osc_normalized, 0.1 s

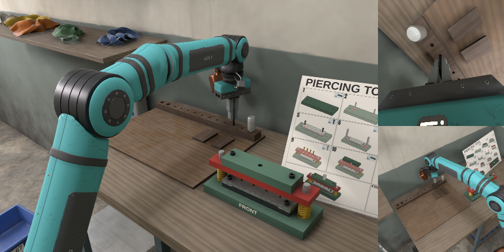R 909 -161 70, 0 0 -100, -75 66 0, 5. Base. Camera -111 -486 572, 81 39 -45, 40 -91 -6

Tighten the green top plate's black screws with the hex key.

[0.000, 0.000, 0.000, 0.000, 0.000, 0.000, 1.00, 0.000, 0.000, 0.000]
